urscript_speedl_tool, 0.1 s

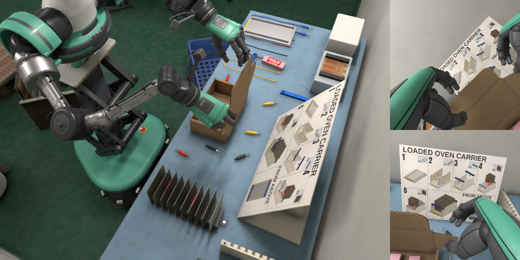R 65 753 576, 32 87 37, 75 0 -66, 30, tips 15 24 124, 24 69 126, 6 70 126, -10 40 66, -22 39 60. L 98 681 730, 33 93 -17, -71 36 60, 43, tips 16 -18 124, 23 -76 125, 7 -76 125, -10 -40 66, -21 -39 59. Base. Camera 961, -2 82 57, 100 3 0

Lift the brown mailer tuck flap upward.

speedl(in_tool([0.000, 0.000, 0.000, 0.00, 0.00, 0.00]), a=5) # right
rq_move(175) # right
set_thumb([0.000, 0.000, 0.000]) # right
set_index([0.000, 0.000, 0.000]) # right
set_middle([0.000, 0.000, 0.000]) # right
set_ring([0.000, 0.000, 0.000]) # right
set_little([0.000, 0.000, 0.000]) # right
speedl(in_tool([-0.001, -0.077, 0.010, -0.04, -0.01, -0.49]), a=5) # left
rq_move(139) # left
set_thumb([0.000, 0.000, 0.000]) # left
set_index([0.000, 0.000, 0.000]) # left
set_middle([0.000, 0.000, 0.000]) # left
set_ring([0.000, 0.000, 0.000]) # left
set_little([0.000, 0.000, 0.000]) # left
set_base([0.000, 0.000, 0.00])
